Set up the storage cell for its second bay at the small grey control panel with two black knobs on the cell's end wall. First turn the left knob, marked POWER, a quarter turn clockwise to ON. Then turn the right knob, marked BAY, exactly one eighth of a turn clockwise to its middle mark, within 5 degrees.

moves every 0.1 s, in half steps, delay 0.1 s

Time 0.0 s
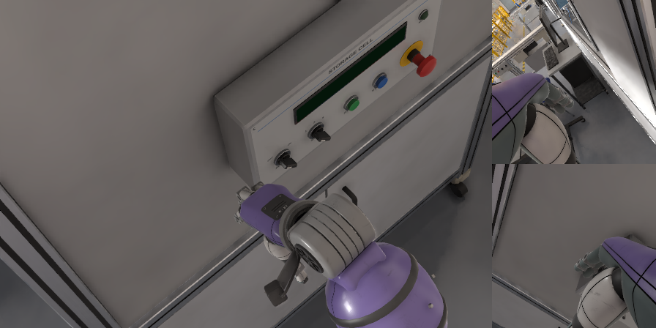C563 R481752349500600500436500577096t515488623i521606624m504606625r487607622e531756292 L373744309500600500564500423096t515512623i521394624m504394625r487393622e347723233

hold
R503504505503502503500t500506501i500494501m500494500r500494500
R507510511504506507500t500511501i500489501m500488500r500488500
R509518523509510514500t500511501i500488501m500488500r500488500
R513526532513516522500t500512500i500488500m500488500r500488500
R519534539517520529500t500512500i500489500m500488500r500488500
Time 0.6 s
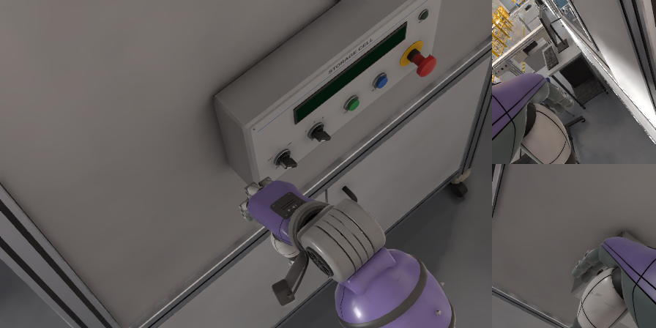C563 R483756355487599508445486582071t515503624i521589626m504590625r488590622e535760288 L373744309500600500564500423096t515512623i521394624m504394625r487393622e347723233

R524540542520522534500t500512500i500490500m500488500r500488500
R526540543523524538500t500512500i500489500m500488500r500488500
R526540543523524540500t500511500i500489500m500488500r500488500
R528540541524524542500t500510500i500489500m500490500r500493500
R527538537524522542500t500504500i500494500m500495500r500495500
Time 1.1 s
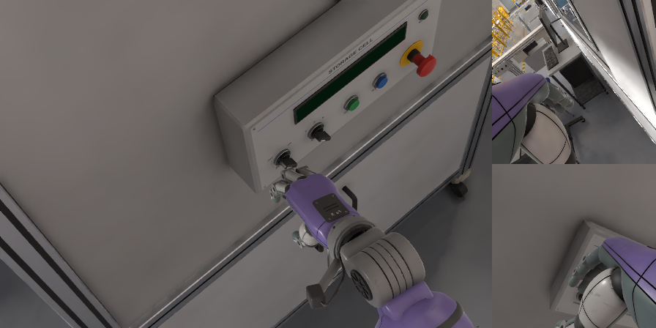C563 R488766367460586531471456585039t515519624i521573626m504573625r488574622e542768270 L373744309500600500564500423096t515512623i521394624m504394625r487393622e347723233

R526538533524522542500t500502500i500497500m500497500r500497500
R527538531524522542500t500499500i500498500m500499500
R527534527524522542500t500506499i500496499m500497499
R524530523523520540500t500503500i500500499m500499500
R521528520523518538500i500501500
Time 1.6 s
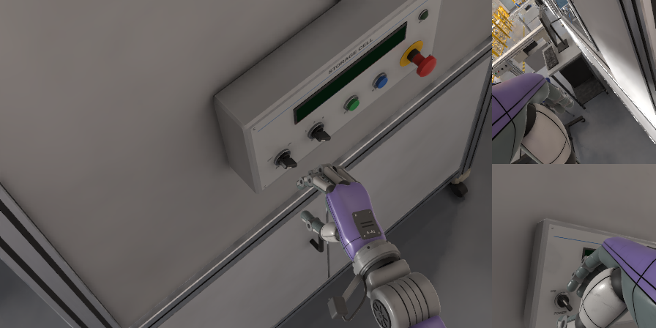C563 R495775376440553559513433573030t515524624i521569625m504569625r488571622e544777261 L374744308500600500564500423096t515512623i521394624m504394625r487393622e347723233

R520526516522516536500m500501500
R517522513519514531500
R516516509516512525500
R512514506515510521500
R509510504512508516500
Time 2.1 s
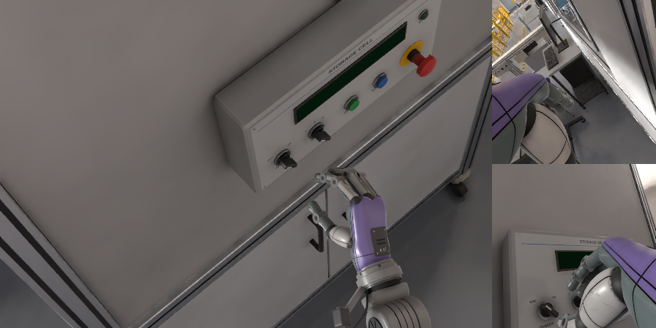C563 R498779379437527573538429559031t515524624i521570625m504570625r488571622e544778261 L374744309500600500564500423096t515512623i521394624m504394625r487393622e347723233

R505506503506506509500
R502502502
hold
hold
R498500502t500501500i500499500r500499500
R490504510501496504500m500499500
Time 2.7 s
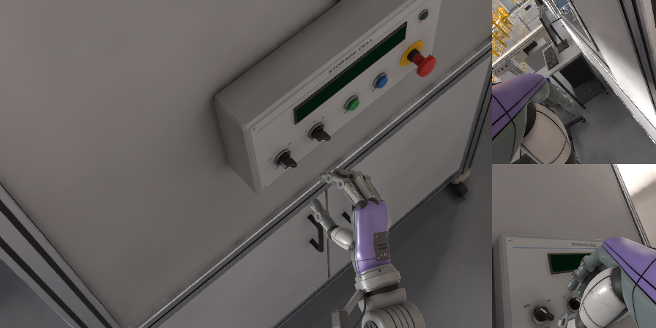C563 R499779380437524574541429557031t515524624i521570625m504570625r488570622e543779262 L373744308500600500564500423096t515512623i521394624m504394625r487393622e347723233

R481510523504490507500
R473514535507486513500
R468514542507484515500t500503500i500497500m500498500r500497500
R468508540504488509500t500504499i500498499m500499500
R472502531t501512497i500493498m500497499r500495500
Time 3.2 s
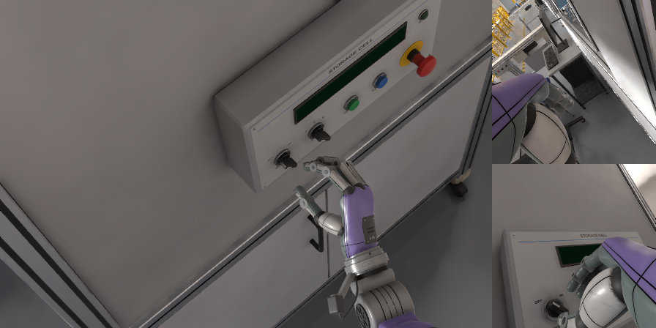C563 R491782389427514567541430559024t515528624i521566625m504568625r488567622e541781275 L374744309500600500564500423096t515512623i521394624m504394625r487393622e347723233

R482498520t500503500i500497500m500496500
R487500517t500504499i500498500m500499500r500497500
R492502512t501514495i500493498m500496499r500497500
R495500507t499500501i500498501m500497501r500495500
Rt499493502m500497501r500495500
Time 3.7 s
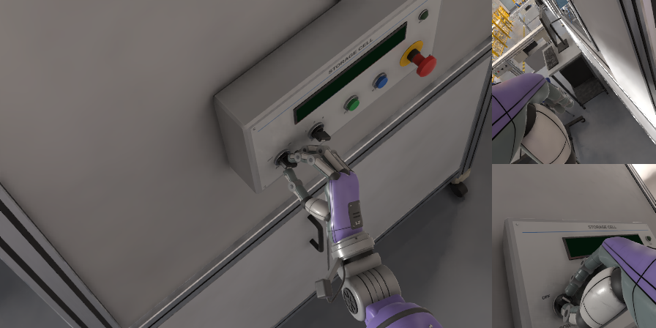C563 R488782392427514567541431559010t516536622i521559624m504563624r488562622e539781279 L373744309500600500564500423096t515512623i521394624m504394625r487393622e347723233

R498498502t499492502i500500502m500497501r500495500
Ri500495500m500495500r500495500
R500500500498500502500i500494500m500495500r500495500
R502500500490500512500i500494500m500495500r500494500
R502500500481500525500i500494500m500495500
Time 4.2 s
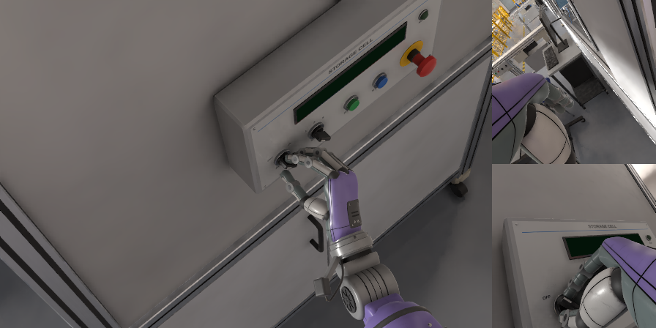C563 R488781393427512567546436562013t515528624i521555626m504557626r488552622e539781279 L373744308500600500564500423096t515512623i521394624m504394625r487393622e347723233

R500502500468500540500m500494499
R500504502457500553500t501515496i499491496m500496497r500498500
R498504500453500556500t503529490i499484492m500492495
R498506498452498558500t505537482i498480488m501488493
R500504500452500558500t505534483m501487493
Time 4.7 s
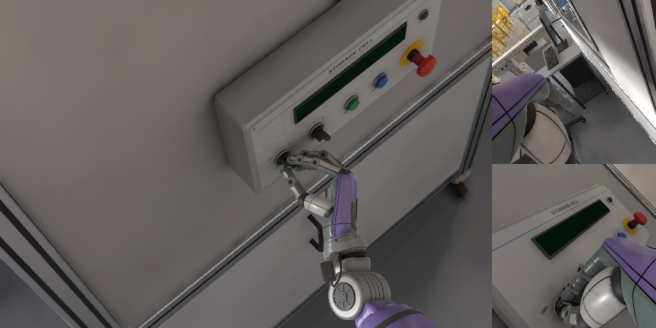C563 R488782393423501564563493577004t515535623i523550625m504557626r488550622e540776278 L373744309500600500564500423096t515512623i521394624m504394625r487393622e347723233

R500502500454500558500t505535482i495479489m501484492r500498500e497430505
R500502498455500555500t506534483m501485493e493418504
R500504500457498553500
R498502500457498553500i498477488
R498502498455500553500
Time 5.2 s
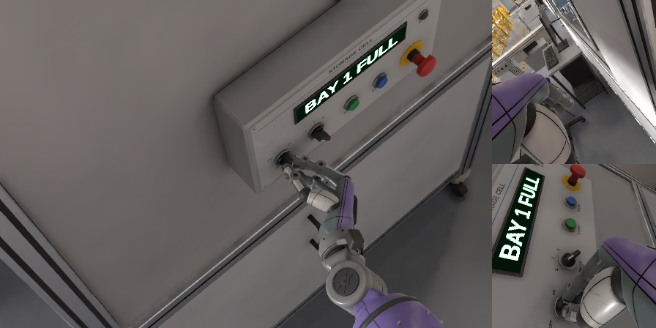C563 R488782393426489566551555566003t514535623i521551625m506555625r488548622e537755279 L374744309500600500564500423096t515512623i521394624m504394625r487393622e347723233

R498502498461500546500
R498500498470498538500
R498498500484498520500
R498498500495500507500
hold
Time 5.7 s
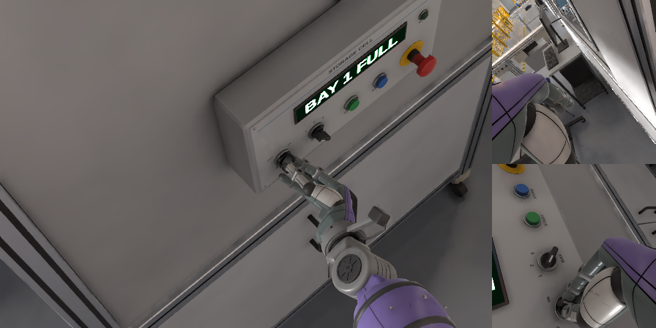C563 R488782393429485569536576554003t514535623i521551625m506555625r488548622e534747280 L374744309500600500564500423096t515512623i521394624m504394625r487393622e347723233

hold
R500496498t506530486i498480490m498489495
Rt502513496i499491497m499495498
R502498498t500499500i499500500m501500500
R503498495500498500500t500499500i500501500m502501500r500501500
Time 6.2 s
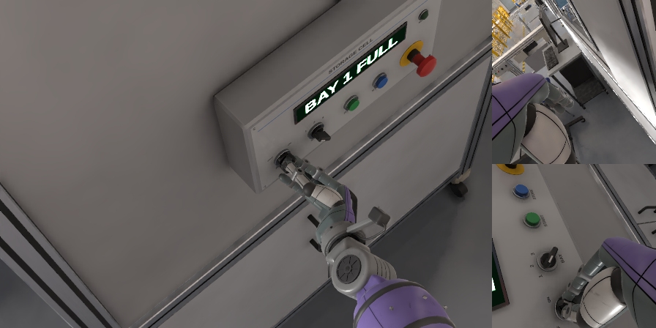C563 R489782393429485568536576554006t514534623i521554626m506556626r488548622e535747280 L374744309500600500564500423096t515512623i521394624m504394625r487393622e347723233

R504498491t500498499i500501499m501501499r500503500
R510498488t500498500i500501499m501501499r500504500
R517500484505498495500t500496500i500503499m501504499r500506500
R524500480513498487500t500491501i500514499m500511499r500513500
R530500487526498470500t501492501i500514500m498510500r500518500e514520478
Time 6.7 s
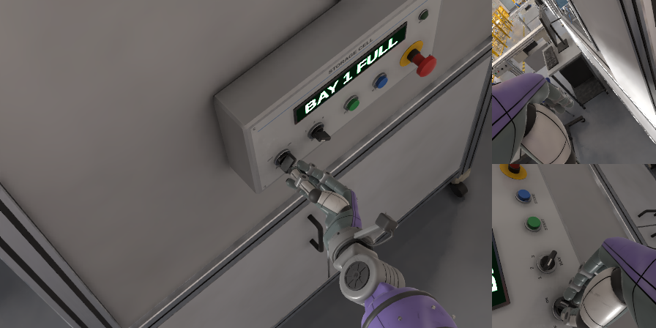C563 R493782389427486566540569559022t514527624i521564625m507565625r488559622e537750275 L373744308500600500564500423096t515512623i521394624m504394625r487393622e347723233

R534498496538498452500t501496501i500509500r500513500e511524485
R532498505550498442500m498502500e511536495
R531498511557498434500
R531496518556500432500
R527498521557502434500
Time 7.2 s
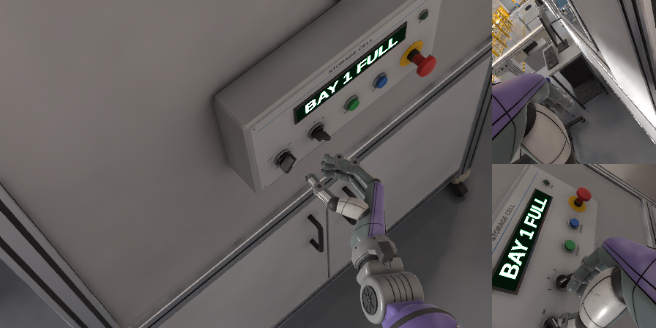C563 R501782391421498562561511578029t515525624i521569625m504569625r488569622e540758274 L374744308500600500564500423096t515512623i521394624m504394625r487393622e347723233

R525498521559502433500
R521498522555504434500
R515498519550504440500
R508498519542502450500
R502500516531502464500
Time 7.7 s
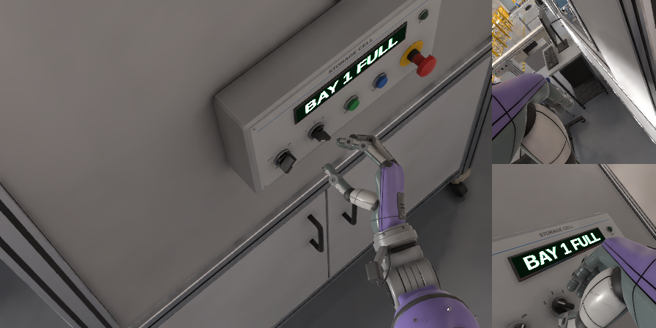C563 R506781396426512566548440564029t515525624i521569625m504569625r488569622e537764284 L373744308500600500564500423096t515512623i521394624m504394625r487393622e347723233

R497500515518502480500t500503500i500499500m500498500r500497500
R490500519508502490500t500504499m499500500
R483500524t501512497i500494499m500498499r500496500
R481500525500500500500t500503500i500497500m500496500
R486500518i500497500r500496500
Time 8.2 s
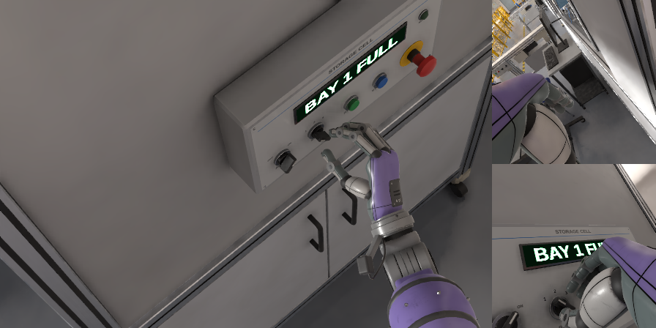C563 R502782402427513568542430559018t516532623i521565625m504565625r488565622e535766290 L373744309500600500564500423096t515512623i521394624m504394625r487393622e347723233

R492500510t499499502i500498501m500497501r500494500
R495498505t500502501i500497501m500496501r500494500
Rt500504500i500496500m500496500r500494500
R498500502t500505500i500494500m500495500r500494500
Rt500505500i500494500m500494500r500494500
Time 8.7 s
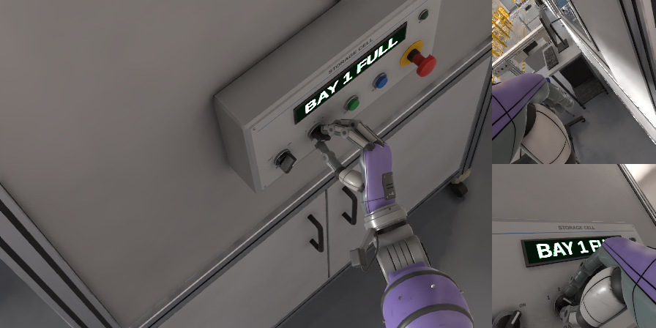C563 R501782404428513568542430558009t515535625i521559626m504559625r487555622e534767291 L373744309500600500564500423096t515512623i521394624m504394625r487393622e347723233

R500500500498500502500t500501500i500495500m500495500r500495500
R500500500490500512500t500499500i500494500m500494500
R500500502479500525500t500504499i500497499m500499499r500498499
R500502502466500540500t502521493i499491496m500495497e510498479
R500504500457500553500t504535484i499485492m500491495r500499500
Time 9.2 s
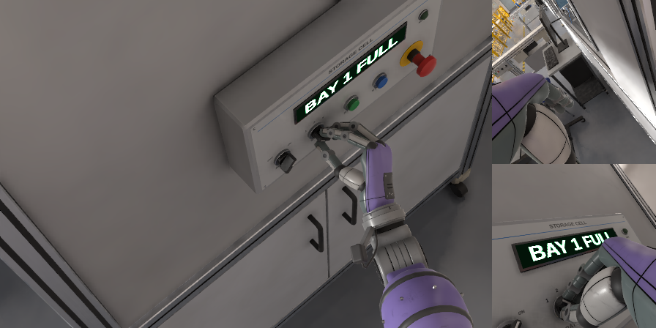C563 R501781404425510566553449568005t514535625i521554625m504557626r487550621e535766289 L373744309500600500564500423096t515512623i521394624m504394625r487393622e347723233

R502502500454500560500t506541478i499480490m501487493
R502502502454500558500t506538479m501486493
R502500502461500546500t506538479i498479490m501486493
R502500502473500533500
R502500502486500518500i499478489
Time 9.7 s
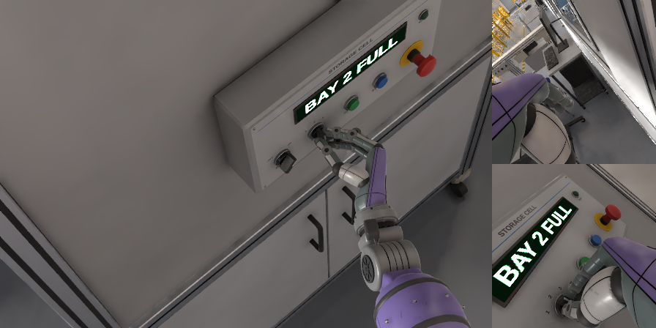C563 R501782404423499564564505577002t515538624i522554625m504556625r487550622e537764285 L373744308500600500564500423096t515512623i521394624m504394625r487393622e347723233

hold
R502498500500500500500
hold
hold
Rt504530486i498484493m500490496
R504498499t501511497i499494498m500496499
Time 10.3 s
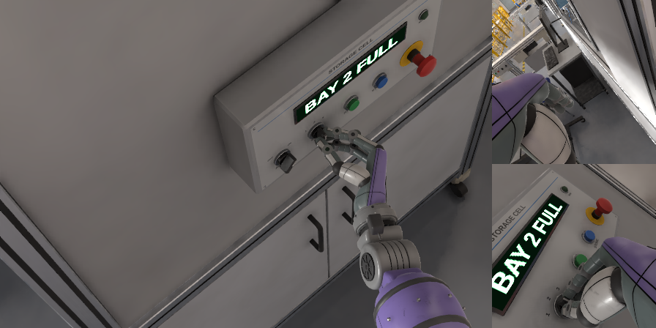C563 R501782404424499564564508576003t515537624i520554625m504556626r487550622e537764285 L373744308500600500564500423096t515512623i521394624m504394625r487393622e347723233

R503498497t500499500i501500500m500501500r500501500
R505500495t500499500i501501500r500502500
R508498492t500499499i501502499m500502499r500503500
R511498487t500499499i500502499m500503499r500503500
R516500478t501496499i501506500m500506500r500507500
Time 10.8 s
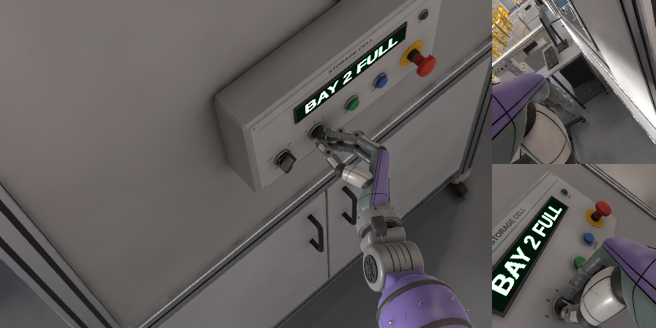C563 R503781402424499564564508576008t514535624i521556625m504559625r487553622e538764283 L373744308500600500564500423096t515512623i521394624m504394625r487393622e347723233

R522502470t500490500i500511500m500510500r500511500
R530500460500502500500t500486500i500515500m500514500r500514500
R536500451500504500500t500484500i499517500m500516500r500516500e517498447
R536498449t500488500i500513500m500512500r500517500
R532498452500502498500r500512500
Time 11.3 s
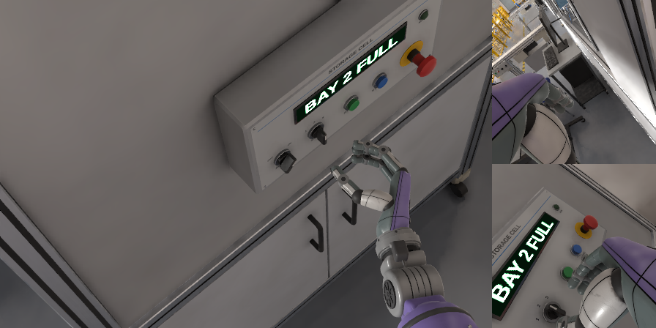C563 R513781390425499566566508575049t515515624i521579625m504579625r487577622e541763271 L374744308500600500564500423096t515512623i521394624m504394625r487393622e347723233

R526500461498502498500i500503500
R517500474498502500500
R507500486
hold
hold
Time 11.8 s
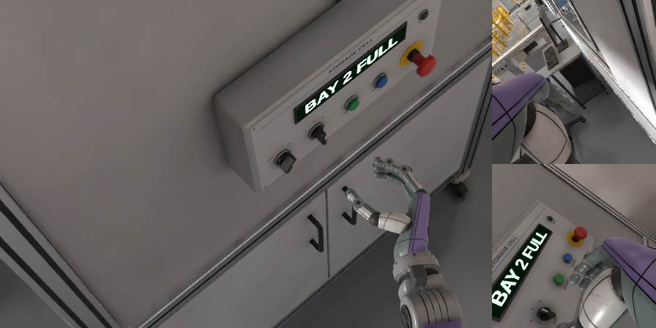C563 R516781385426499567567508574052t515513624i521580625m504581625r487580622e543762264 L373744308500600500564500423096t515512623i521394624m504394625r487393622e347723233

hold
R500500500
hold
hold
hold
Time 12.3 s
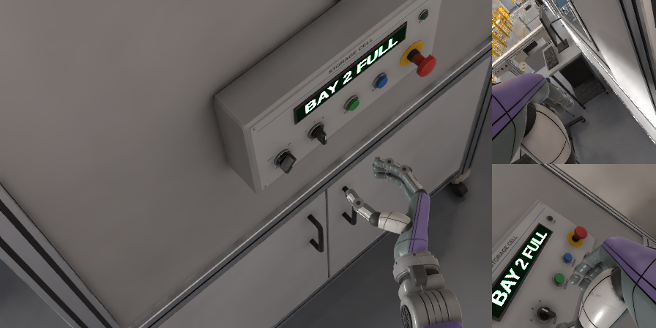C563 R516781385426499567567508574052t515513624i521580625m504581625r487581622e543763264 L373744309500600500564500423096t515512623i521394624m504394625r487393622e347723233

hold
hold
hold
hold
hold
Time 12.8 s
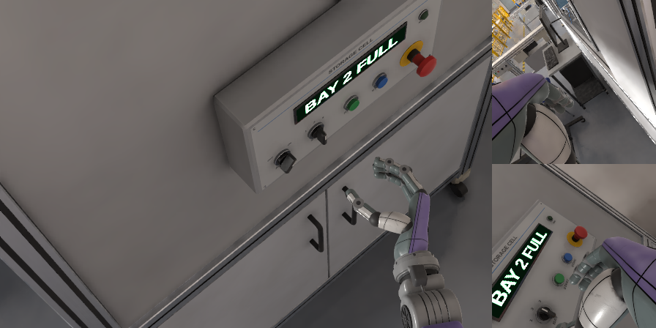C563 R516781385426499567567508574052t515513624i521580625m504581625r487581622e543763264 L373744309500600500564500423096t515512623i521394624m504394625r487393622e347723233

done
